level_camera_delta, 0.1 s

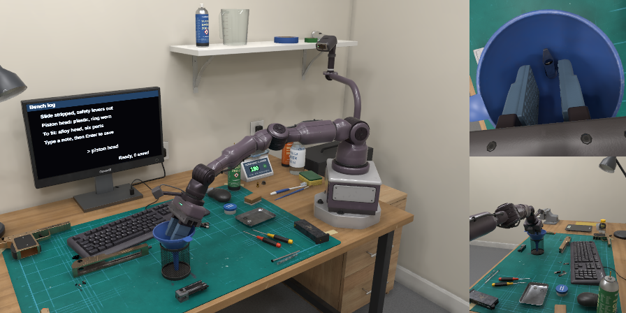R -159 581 1011, -42 87 -27, -55 0 84, 23. Camera 700, 0 33 94, 100 0 0

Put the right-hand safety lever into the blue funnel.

R507459514500501500500
